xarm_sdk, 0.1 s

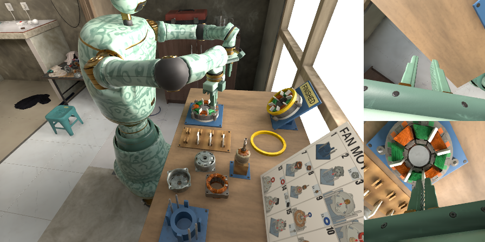R 488 -84 86, 0 1 -100, 38 92 1, 4. L 532 161 100, 0 0 -100, -82 -57 0, 24. Base. Camera 534 -807 593, -20 74 -64, 98 21 -7
right.set_servo_cartesian([487.8, -83.7, 85.8, 179.6, 0.1, 157.5])
right.set_gripper_position(29)
left.set_servo_cartesian([532.1, 161.2, 100.1, -179.8, -0.1, -55.3])
left.set_gripper_position(187)
base.move(0.0, 0.0, 0.0)

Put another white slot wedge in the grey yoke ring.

right.set_servo_cartesian([488.4, -83.7, 80.2, 179.6, 0.1, 157.5])
right.set_gripper_position(0)
left.set_servo_cartesian([532.0, 161.1, 100.2, -179.8, -0.1, -55.3])
base.move(0.1, -0.1, 0.0)
